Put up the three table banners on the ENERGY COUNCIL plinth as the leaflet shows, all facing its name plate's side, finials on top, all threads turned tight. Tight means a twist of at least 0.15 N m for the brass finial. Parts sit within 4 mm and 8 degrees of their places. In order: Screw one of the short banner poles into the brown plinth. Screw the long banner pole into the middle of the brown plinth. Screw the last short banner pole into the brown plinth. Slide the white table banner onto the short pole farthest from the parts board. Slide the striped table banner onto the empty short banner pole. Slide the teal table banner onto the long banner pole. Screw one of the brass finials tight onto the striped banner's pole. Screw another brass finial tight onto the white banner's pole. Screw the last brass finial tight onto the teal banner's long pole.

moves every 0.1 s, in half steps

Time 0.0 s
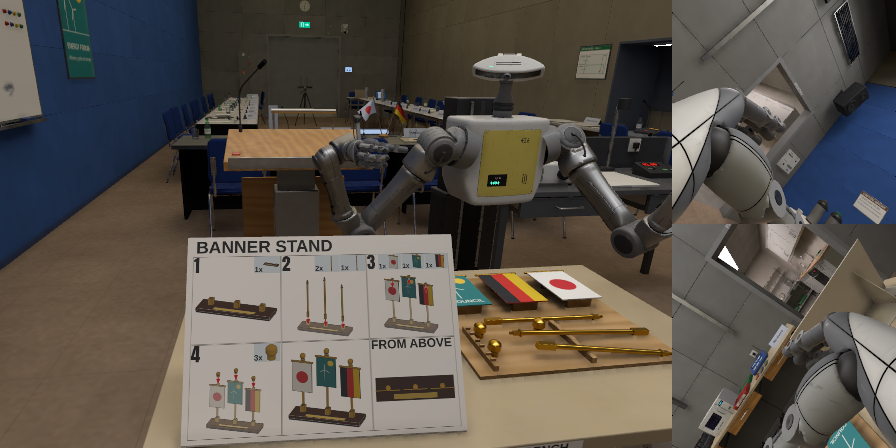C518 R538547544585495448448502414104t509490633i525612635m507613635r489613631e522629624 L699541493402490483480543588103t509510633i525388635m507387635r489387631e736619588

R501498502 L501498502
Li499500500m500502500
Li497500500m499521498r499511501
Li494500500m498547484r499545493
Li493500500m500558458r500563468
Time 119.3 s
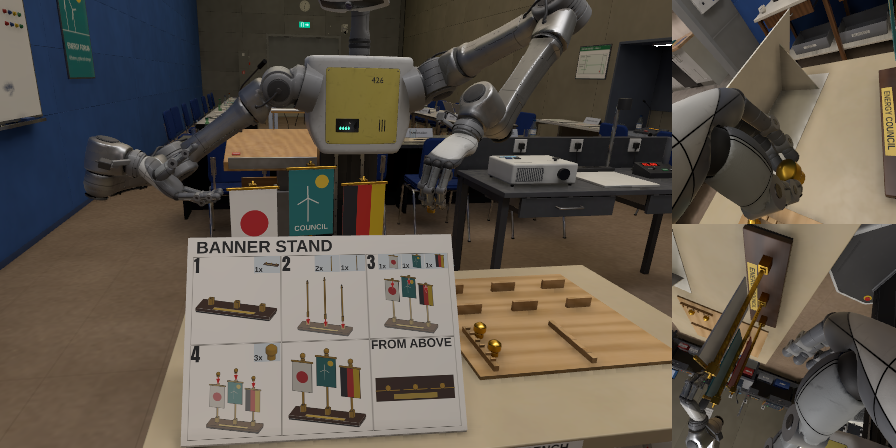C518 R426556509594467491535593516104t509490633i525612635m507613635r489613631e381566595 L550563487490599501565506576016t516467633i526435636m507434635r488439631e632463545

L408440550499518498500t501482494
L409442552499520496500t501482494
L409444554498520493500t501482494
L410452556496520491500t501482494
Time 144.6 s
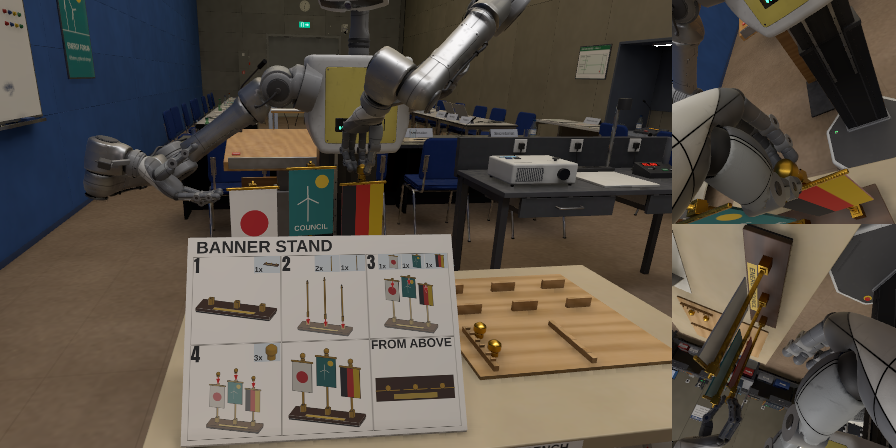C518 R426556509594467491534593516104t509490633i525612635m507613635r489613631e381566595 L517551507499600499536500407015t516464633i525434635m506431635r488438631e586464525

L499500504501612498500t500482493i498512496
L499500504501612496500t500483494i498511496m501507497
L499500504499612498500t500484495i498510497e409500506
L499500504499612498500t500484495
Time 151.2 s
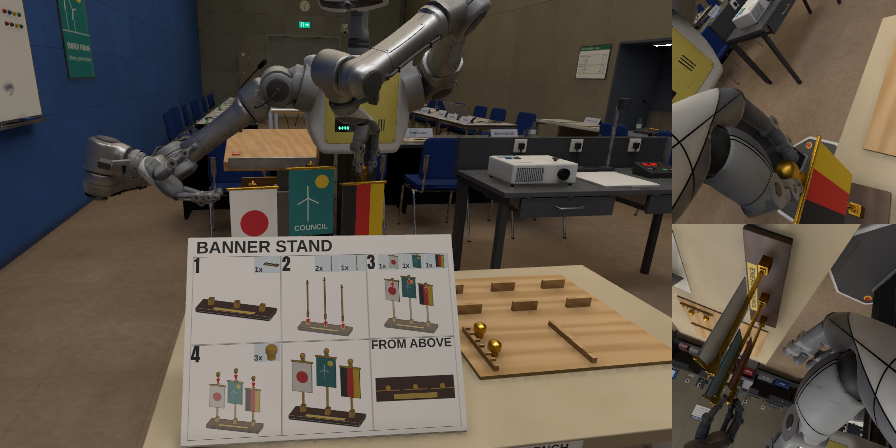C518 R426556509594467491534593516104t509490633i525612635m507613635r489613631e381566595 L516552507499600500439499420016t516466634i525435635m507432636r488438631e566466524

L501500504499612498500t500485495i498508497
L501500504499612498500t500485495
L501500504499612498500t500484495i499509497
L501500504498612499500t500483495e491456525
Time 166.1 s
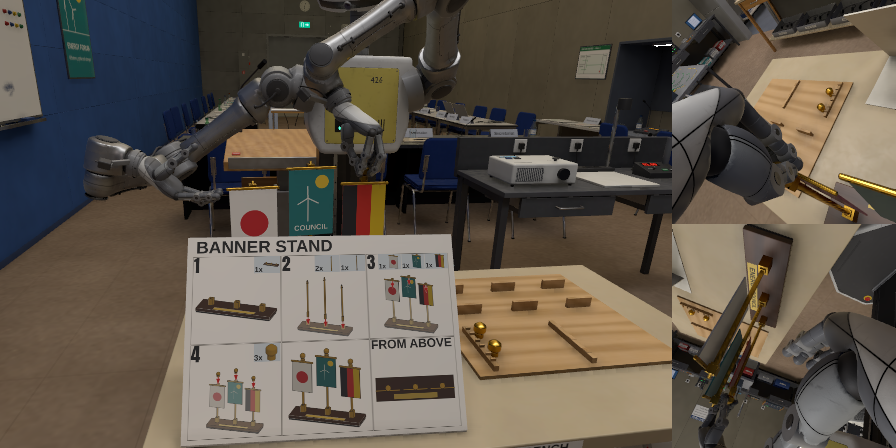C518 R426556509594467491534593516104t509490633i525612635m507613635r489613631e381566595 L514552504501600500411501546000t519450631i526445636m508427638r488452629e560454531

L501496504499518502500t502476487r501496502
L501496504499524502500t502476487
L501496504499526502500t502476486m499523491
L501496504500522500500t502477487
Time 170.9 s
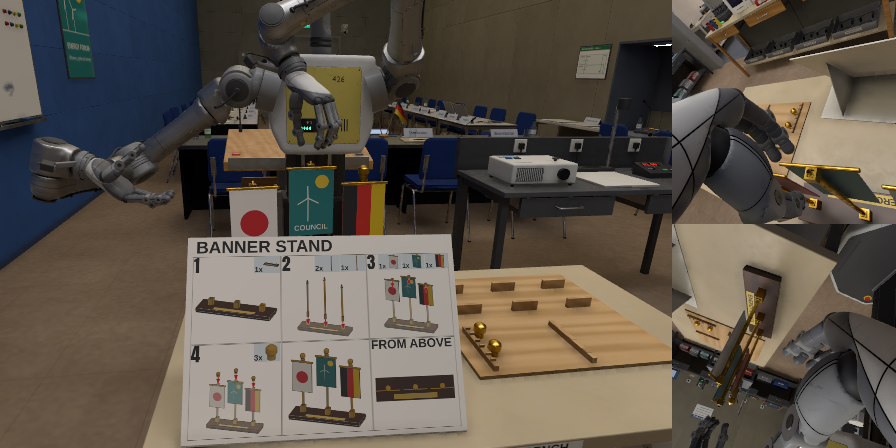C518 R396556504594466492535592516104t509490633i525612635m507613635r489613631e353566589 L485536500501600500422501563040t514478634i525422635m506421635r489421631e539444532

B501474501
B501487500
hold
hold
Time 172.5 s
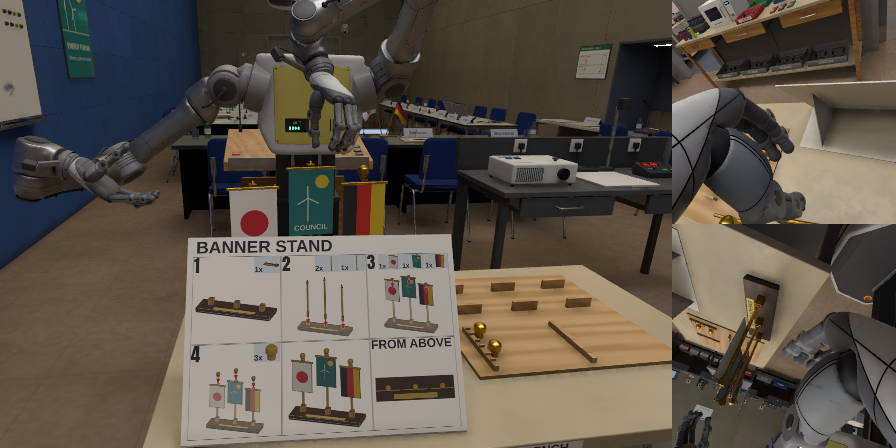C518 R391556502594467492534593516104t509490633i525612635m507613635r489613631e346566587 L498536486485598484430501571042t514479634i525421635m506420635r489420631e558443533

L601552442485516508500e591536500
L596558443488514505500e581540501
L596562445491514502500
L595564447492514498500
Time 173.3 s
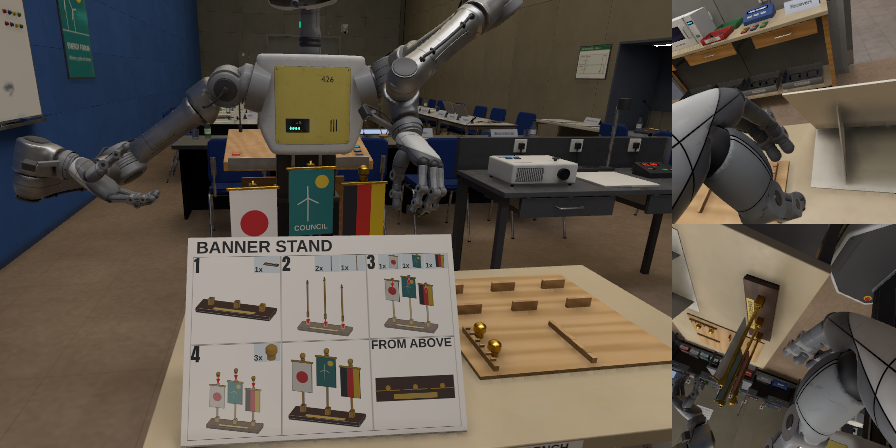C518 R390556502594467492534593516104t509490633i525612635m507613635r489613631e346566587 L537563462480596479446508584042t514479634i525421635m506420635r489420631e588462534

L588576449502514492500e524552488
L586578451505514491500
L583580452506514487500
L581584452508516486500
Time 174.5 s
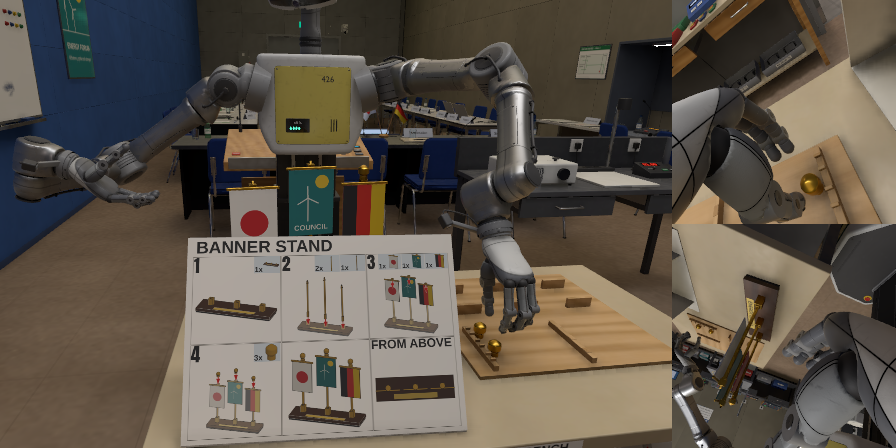C518 R390556502594467492534593516104t509490633i525612635m507613635r489613631e346566587 L577608439500600500472500596042t514479634i525421635m506420635r489420631e592499525

L502498501
hold
L501500502
L501510502500496500500
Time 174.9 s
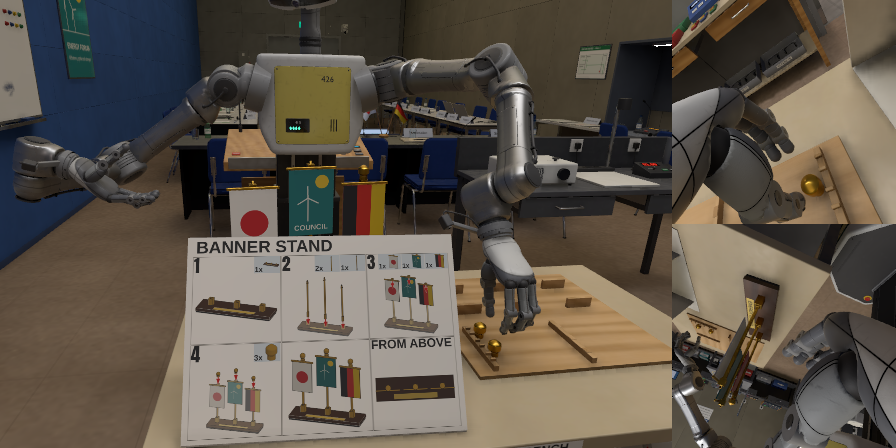C518 R390556502594467492534593516104t509490633i525612635m507613635r489613631e346566587 L577608439500600500472500596042t514479634i525421635m506420635r489420631e592499525

L499520502500492500500
L499528502500488500500
L499532502500488500500
L501536502
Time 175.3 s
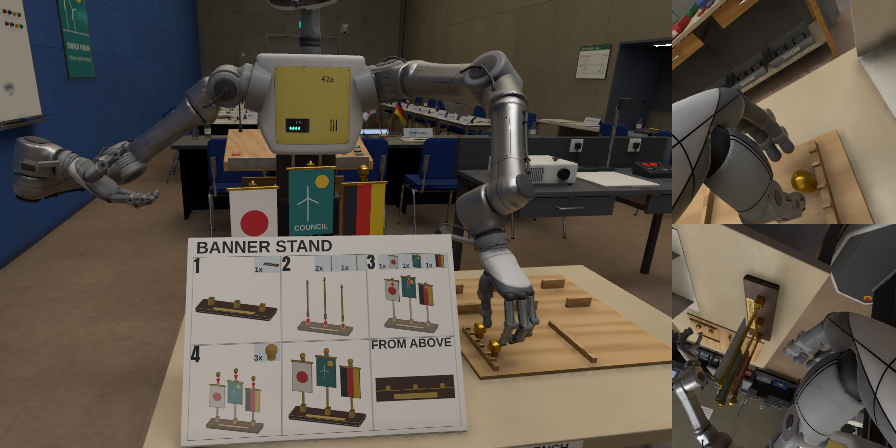C518 R390556502594467492534593516104t509490633i525612635m507613635r489613631e346566587 L577614439500600500464500593042t514479634i525421635m506420635r489420631e589503523

L501536502
L501530504
L501522504
L501514502
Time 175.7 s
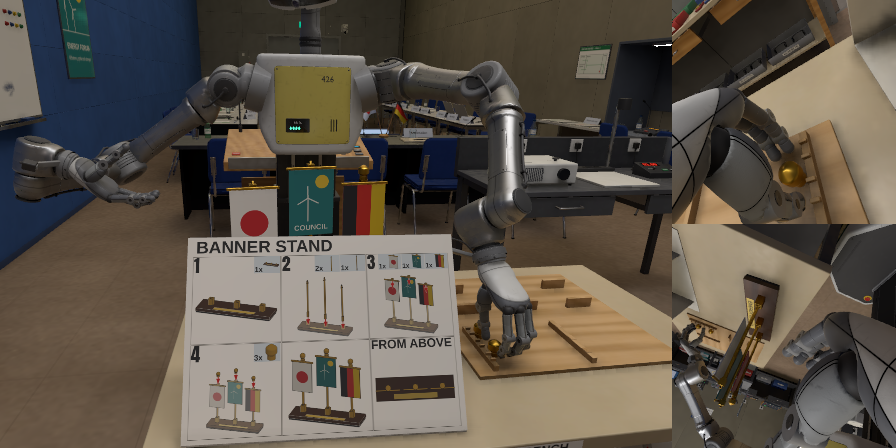C518 R390556502594467492534593516104t509490633i525612635m507613635r489613631e346566587 L577620439500600500464500593042t514479634i525421635m506420635r489420631e588509522

L501508502
hold
L501500504
hold
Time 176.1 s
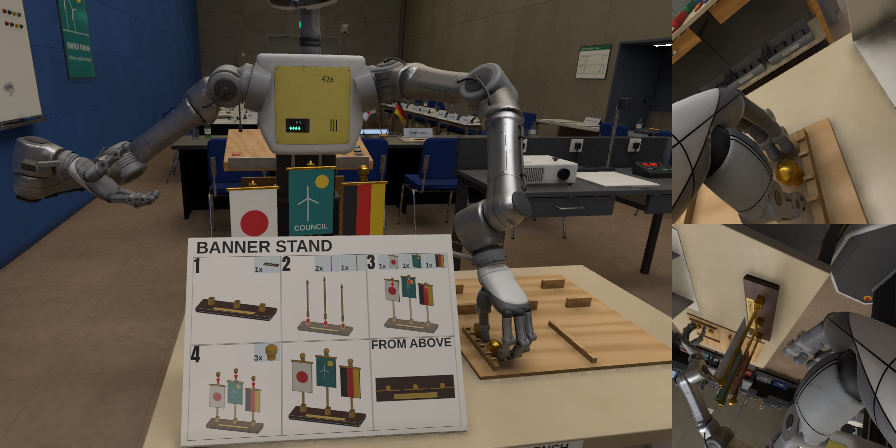C518 R390556502594467492534593516104t509490633i525612635m507613635r489613631e346566587 L577621439500600500464500593042t514479634i525421635m506420635r489420631e587510522

Lt500497500i500503500m500503500r500503500
Lt501496500i500505500m500505500r500505500
Lt501496500i500505500r500505500
Lt501496500i500505500m500505500r500505500
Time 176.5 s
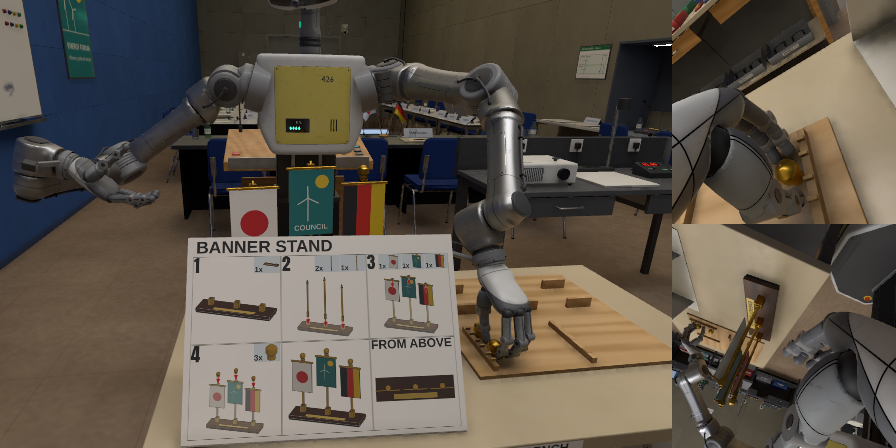C518 R390556502594467492534593516104t509490633i525612635m507613635r489613631e346566587 L577621439500600500464500593033t514475634i525426635m506425635r489425631e587510522

L501498502i500505500m500505500r500505500
Lt500497500i500505500m500505500r500505500
Lt500497500i500505500m500505500r500505500
Lt501497500i500505500m500505500r500505500
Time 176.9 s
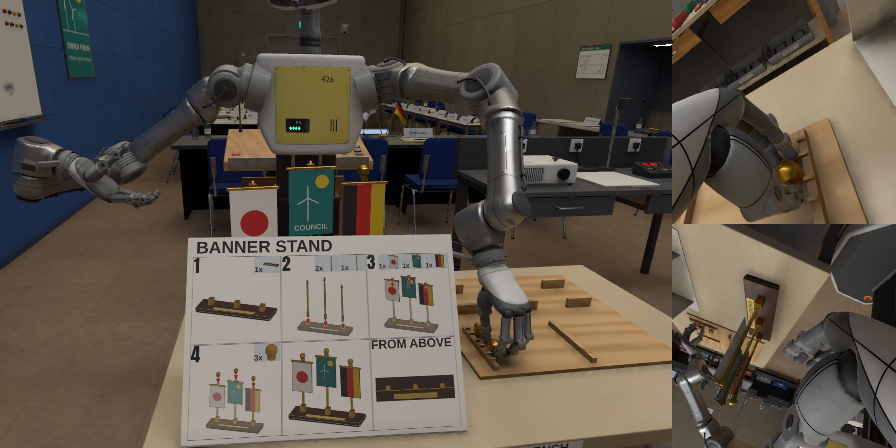C518 R390556502594467492534593516104t509490633i525612635m507613635r489613631e346566587 L577621439500600500464500593024t515472634i525431635m506430635r489430631e587510522

Lt501497500i500505500m500505500r500505500
Lt501496500i500505500m500505500r500505500
Lt500501500i500500499m500505500r500505500
Lt500495499i499503499m500501499r500505500
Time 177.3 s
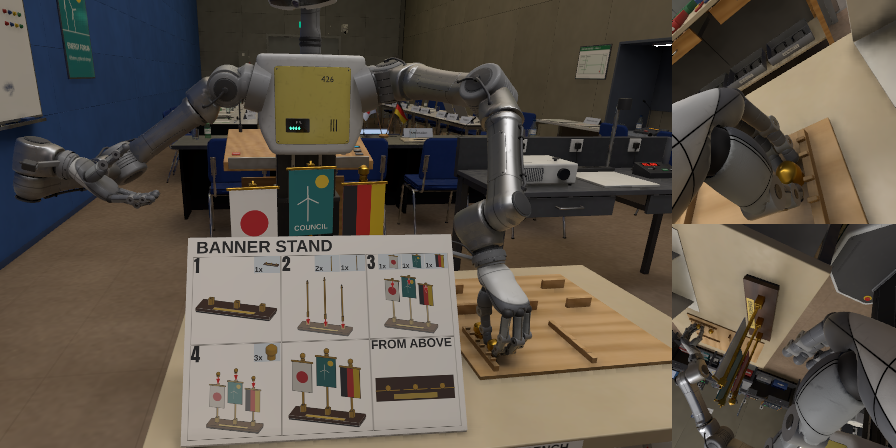C518 R390556502594467492534593516104t509490633i525612635m507613635r489613631e346566587 L577621439500600500464500593020t515471634i525435635m506436636r489437631e587510522

Lt501486496i499507497m500502498
Lt502483496i499509498m500502498
L501494502t501485496m500504498
L501488502t501486496i498509497r500501500
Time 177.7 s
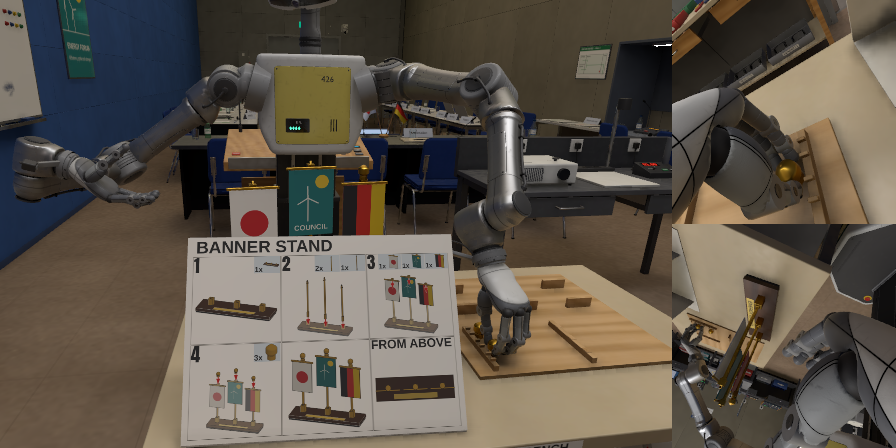C518 R390556502594467492534593516104t509490633i525612635m507613635r489613631e346566587 L577621439500600500464500593017t516468634i526435636m507434635r489440631e587510522

L501482504t501487496m500505498
L499478504t501487496i498510496
L499470504t501487497i499510497
L501462502t501486497
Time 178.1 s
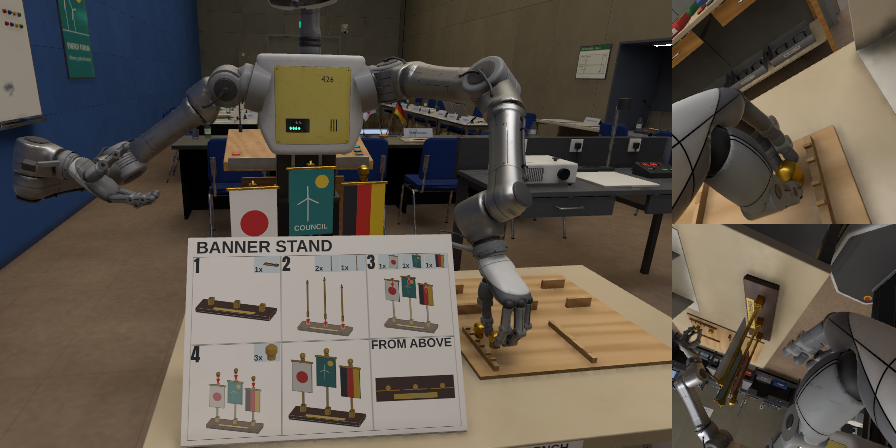C518 R390556502594467492534593516104t509490633i525612635m507613635r489613631e346566587 L577616439500600500464500593017t515469634i525435635m507435635r489441631e588506522

L501460502t501486496
L501468504t501486496
L499478504t501486496
Lt501486497
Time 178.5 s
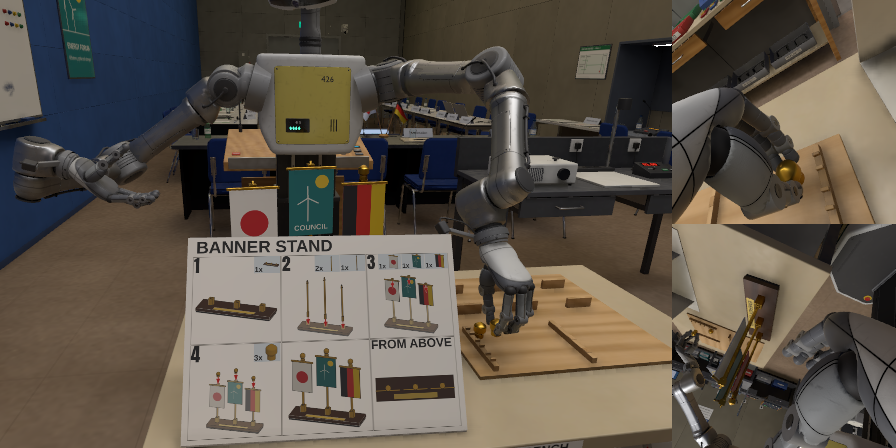C518 R390556502594467492534593516104t509490633i525612635m507613635r489613631e346566587 L577610439500600500464500593017t515468634i526435636m507435635r489441631e590501523

Lt501486497
Lt501486496
Lt501486496
Lt501486496
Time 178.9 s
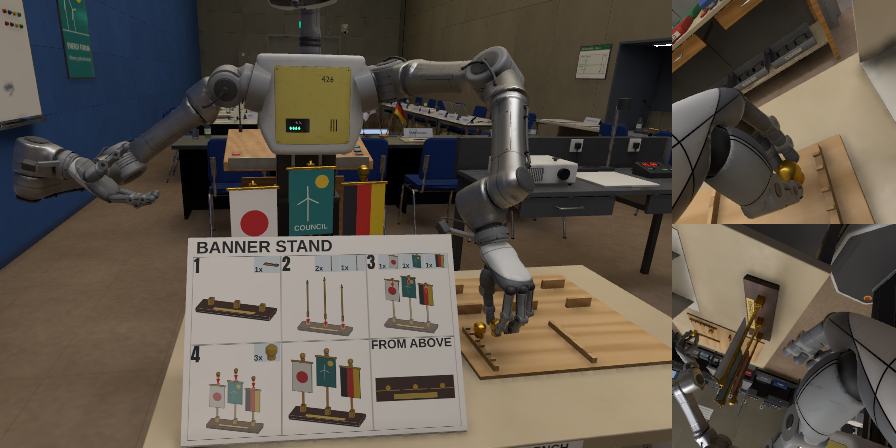C518 R390556502594467492534593516104t509490633i525612635m507613635r489613631e346566587 L577610439500600500464500593017t515468634i526435636m507435635r489441631e590501523

Lt501486496
Lt501486496
Lt501486496
Lt501486496
Lt501486496
Lt501486496m500504499
L499496504499498502500t501486496
L494486507500488508500t501486496
L487476511502474515500t501487496
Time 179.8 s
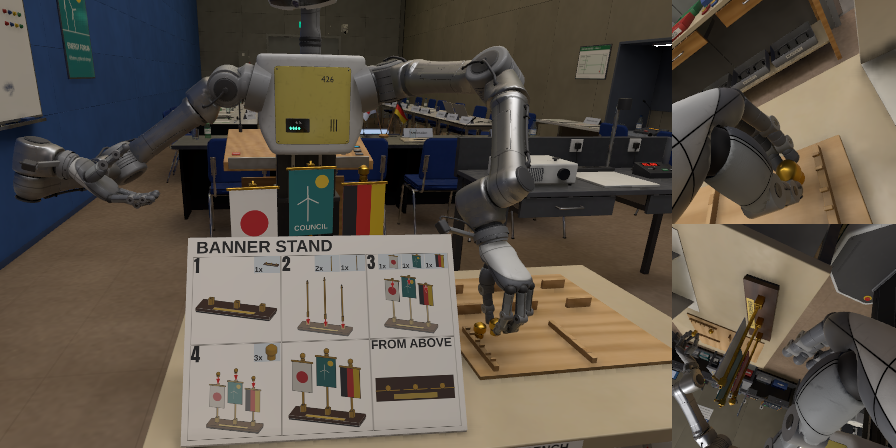C518 R390556502594467492534593516104t509490633i525612635m507613635r489613631e346566587 L576609439498600500461499592017t515468634i526435636m507434636r489441631e590500523

L479464517504460522500t501487496e498478499
L472458519505450526500t501487496
L466454520509446527500t501484495i498511496m499505498
L461452521514446526500t501482495i497512496m499506498
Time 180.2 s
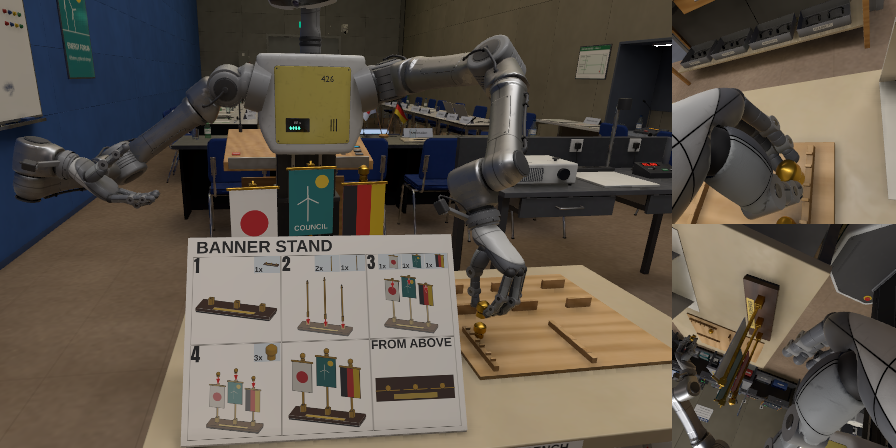C518 R390556502594467492534593516104t509490633i525612635m507613635r489613631e346566587 L570601442480598500434487574017t516468634i526435636m507435636r489441631e591494524

L456448523518446526500t502480494i497514495
L452444524520444524500t502480494
L448440525521444522500t502481494
L443438528523446521500t501481494m500506497
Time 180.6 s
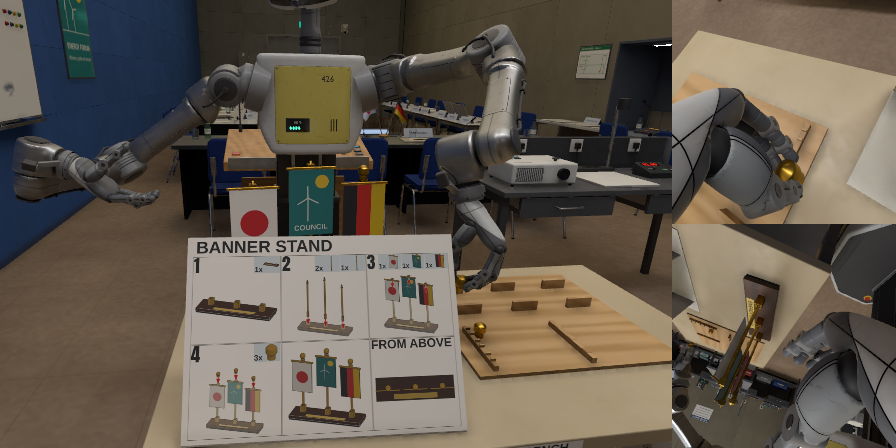C518 R390556502594467492534593516104t509490633i525612635m507613635r489613631e346566587 L559590447463593500415466539016t516468634i525435636m506435636r489441631e589489524

L438436529526448519500t501481494
L436436530530448519500t501481494
L431432531531448515500t501481494
L427432534534448513500t501481494
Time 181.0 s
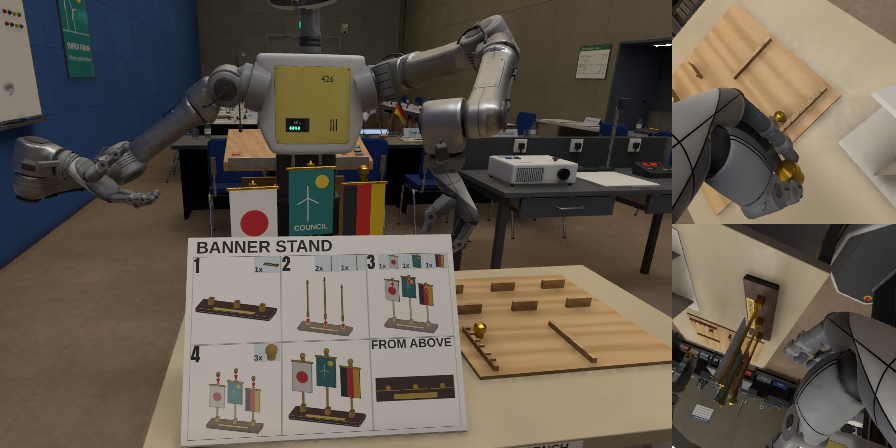C518 R390556502594467492534593516104t509490633i525612635m507613635r489613631e346566587 L545577452452587501413452497016t516468634i525435636m506435635r489441631e584485522

L423430533534448511500t501481494e453486483
L420430534534448511500t501481494e453488483
L420430534535448509500t501481494e455494484
L420432536535450507500t501481494e455498484
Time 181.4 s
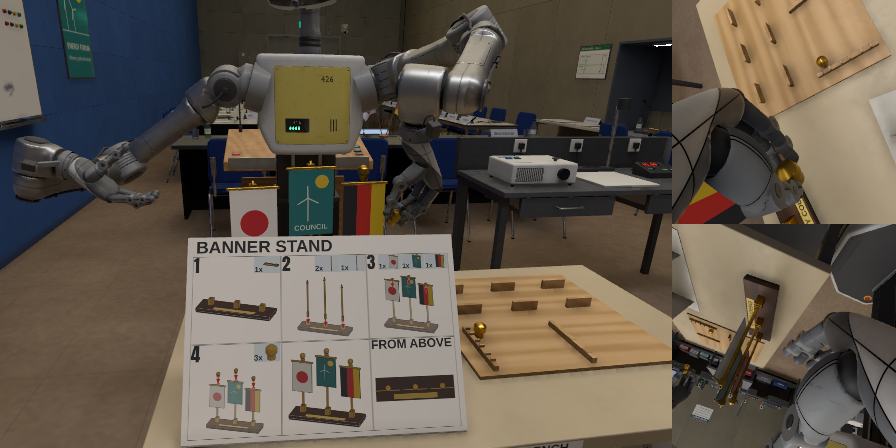C518 R390556502594467492534593516104t509490633i525612635m507613635r489613631e346566587 L528562459445583500426452453016t516468634i525435636m506435635r489441631e576481519

L420434536538450504500t501481494e451502483
L418434536539450502500t501481494e452504485
L416438535537450502500t501481494e456506486
L417440538535448499500t500481494m500505498e460504487
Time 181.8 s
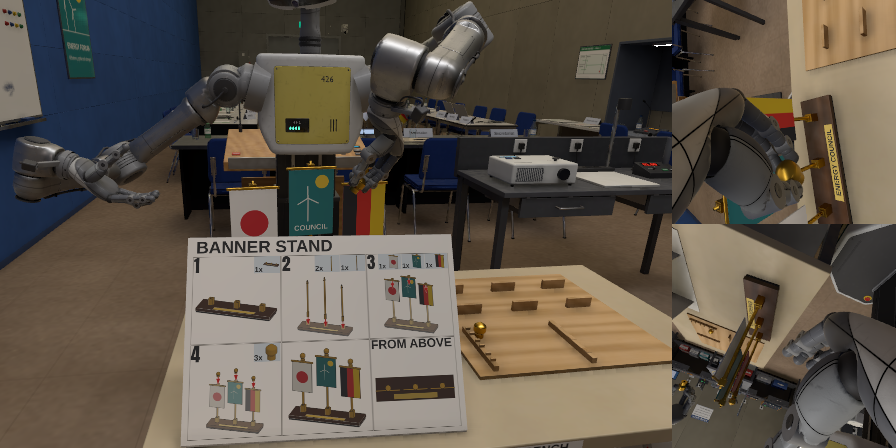C518 R390556502594467492534593516104t509490633i525612635m507613635r489613631e346566587 L511549466444583501451468419016t516468634i525435636m506435635r489441631e567480517

L420442536536448497500t500481494e463502490
L422446537536448497500t500481494e469500492
L422450535535448495500t500481494
L424454535535448493500t500481494
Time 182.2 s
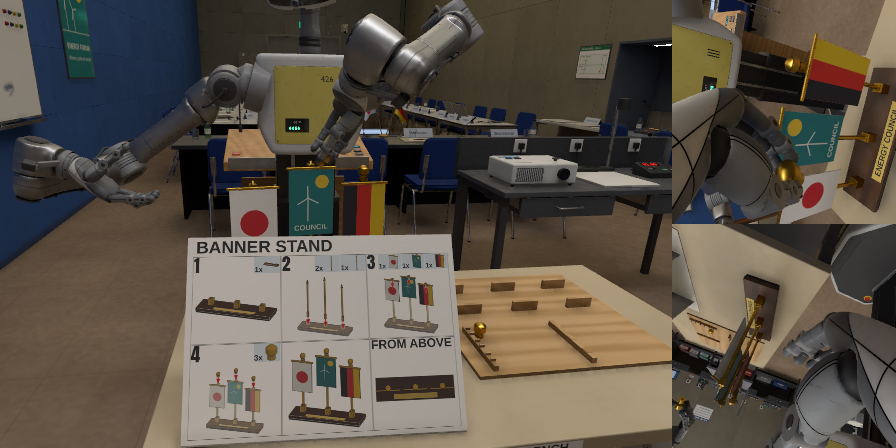C518 R390556502594467492534593516104t509490633i525612635m507613635r489613631e346566587 L494538473447585501485492401016t516468634i525435636m506435635r489441631e562478516

L427460534533448492500t500481494
L429464533530446489500t500481494
L434470530528446487500t500481494
L438474531528446487500t500481494e492478506
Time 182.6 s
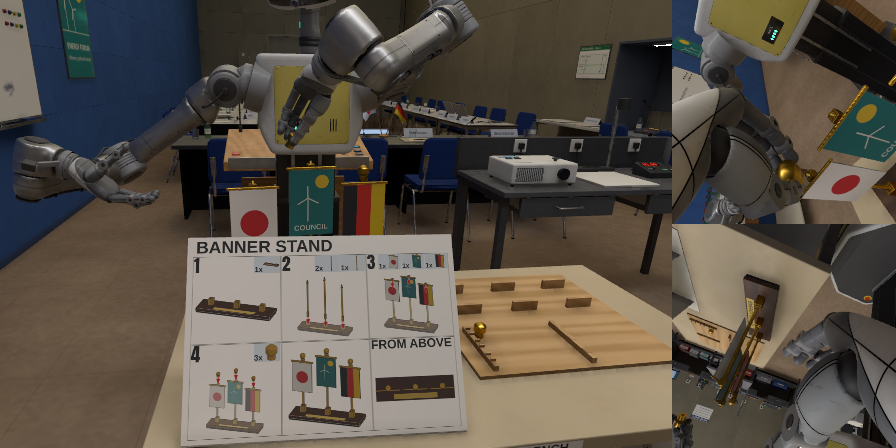C518 R390556502594467492534593516104t509490633i525612635m507613635r489613631e346566587 L479530479454589501524513404016t516468634i525435636m506435635r489441631e559474516

L442482530526444486500t500481494e494470509
L445488527523444483500t500481494e495470511
L450494524519444482500t500481494e495470511
L454500523517444482500t500481494e492466512
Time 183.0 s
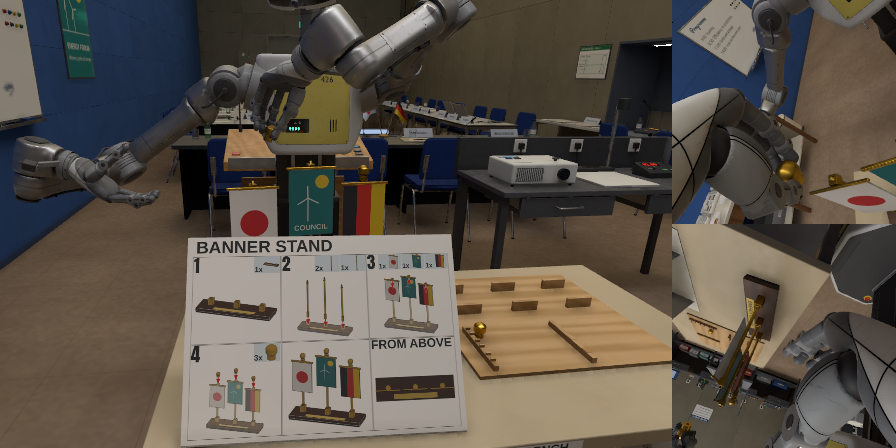C518 R390556502594467492534593516104t509490633i525612635m507613635r489613631e346566587 L467528484466594501562523425016t516468634i525435636m506435635r489441631e558467519

L459506522516444479500t499481494
L463514521515444477500t499481494
L468522518511442476500t499481494
L472534517507442475500t499481494
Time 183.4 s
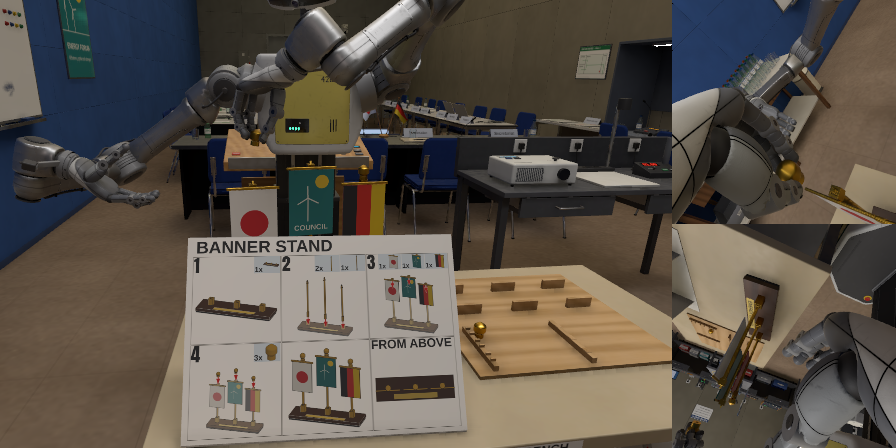C518 R390556502594467492534593516104t509490633i525612635m507613635r489613631e346566587 L459532487483598501590516459016t516468634i525435636m506435635r489441631e554458523

L477550515504448476500t499481494
L484562514502454478500t499481494
L494558509498466485500t499481494
L500546506496480491500t499481494
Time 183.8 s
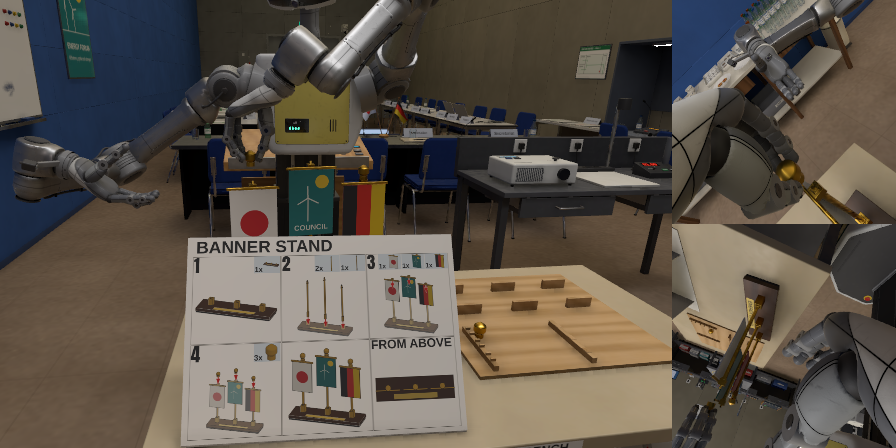C518 R390556502594466492534593516104t509490633i525612635m507613635r489613631e346566587 L456543490498600501600502490016t516468634i525435636m506435635r489441631e546452525

L505526503t499481494
Lt499481494
Lt498488496i499511496m501503499
L501498504500500500500t498488496
